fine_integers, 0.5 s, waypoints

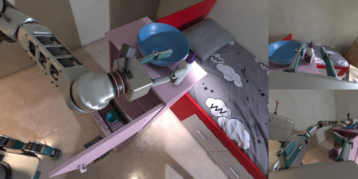R 378 -110 1425, -27 96 -7, 96 27 -2, 144. L 816 513 1302, 77 63 -9, 64 -77 2, 61. Camera 700 231 1612, 4 47 -88, 98 17 14
37788,-11005,142481,-10594,-13693,-9633,14391,81553,51305,130220,-19129,-7058,-17561,6064

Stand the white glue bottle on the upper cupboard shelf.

37765,-10965,142493,-10587,-13696,-9628,14393,90465,59777,125839,-19386,-7923,-16325,6063
